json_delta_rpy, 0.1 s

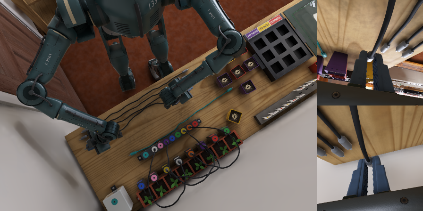R 504 -384 55, 11 -67 -73, 99 15 1, 10. L 392 151 57, -17 63 -75, -96 -26 0, 11. Base. Camera 563 -92 1040, -13 7 -99, 34 94 2

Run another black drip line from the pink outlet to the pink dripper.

{"right": {"position": {"x": 4.8, "y": 5.2, "z": 13.1}, "rotation": {"roll": 3.5, "pitch": 0.3, "yaw": -1.4}, "grip": 0.00}, "left": {"position": {"x": 5.4, "y": -4.9, "z": 13.7}, "rotation": {"roll": -3.6, "pitch": -1.1, "yaw": 1.8}, "grip": 0.00}}
